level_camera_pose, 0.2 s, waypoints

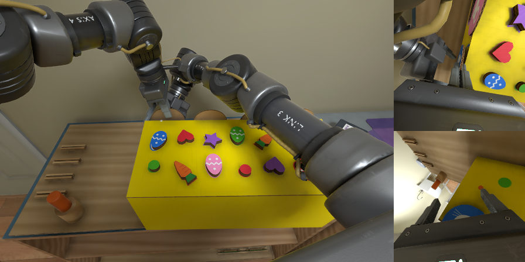R -129 484 474, -47 61 -64, 79 62 2, 96. L -90 399 453, 21 98 0, 2 0 -100, 3. Base. Head -18 47. Camera 672, 0 73 68, 100 0 0
R468621369453561436579562502096 L478600363521598500502500400003 B500500500 E500500

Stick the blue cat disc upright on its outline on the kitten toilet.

L478599363520598500502500400000
